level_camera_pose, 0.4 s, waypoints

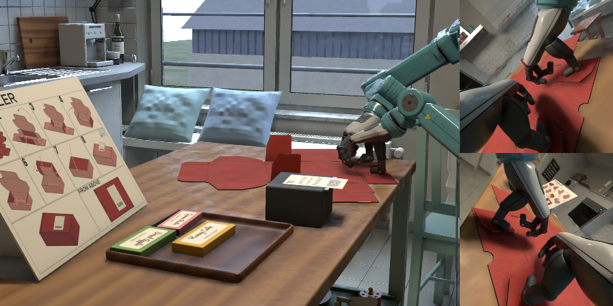R 322 393 1683, -11 99 -7, -86 -14 -50, 26, tips 16 19 106, 16 76 107, 7 43 74. L 322 392 1594, -12 99 7, 86 14 -50, 26, tips 16 -18 106, 16 -76 108, 6 -43 74. Base. Camera 1253, 0 21 98, 100 0 0
R581598671489599493414486450026t500500500i500500500m500500500 L580598648488599507586514450026t500500500i500500500m500500500 B500500500

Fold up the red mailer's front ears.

R580588673489599492416487448028t500498500i499500500 L580588646489599507584513447027t500501501
